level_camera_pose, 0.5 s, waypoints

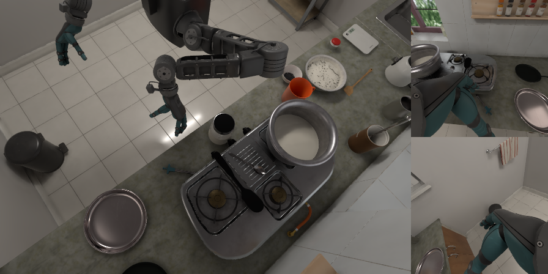R -452 831 601, 24 60 -77, -90 43 5, 96, tips 15 -12 123, 21 106 124, 4 106 125, -13 107 122. L -76 848 347, -45 85 -27, -83 -28 48, 96, tips 15 12 123, 21 -106 124, 4 -106 125, -13 -107 122. Base. Camera 1256, 9 94 33, 100 -9 0
R387708400524560423410543505096t500500500i500500500m500500500r500500500 L481712337455585473417472548096t500500500i500500500m500500500r500500500 B500500500

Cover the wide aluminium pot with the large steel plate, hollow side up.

R387708400524559423410543505096 L481712336 B587499618
